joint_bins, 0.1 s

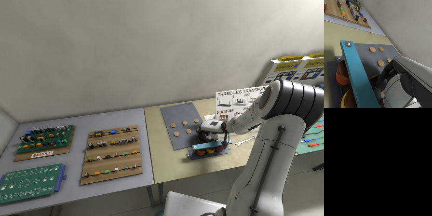R joints 14 42 111 57 45 -146, 582 11 11, 0 0 -100, 49 87 0, 0, tips 25 51 155, 26 78 157, 9 62 91, -14 59 81, -31 59 73. Torso joints 593. Base. Camera 20 174 859, 67 15 -73, 22 -98 0

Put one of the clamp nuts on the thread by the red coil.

128 127 129 127 128 129 0 128 128 128 128 128 128 128 128 128 128 128 128 128 128 128 128 128 128 128
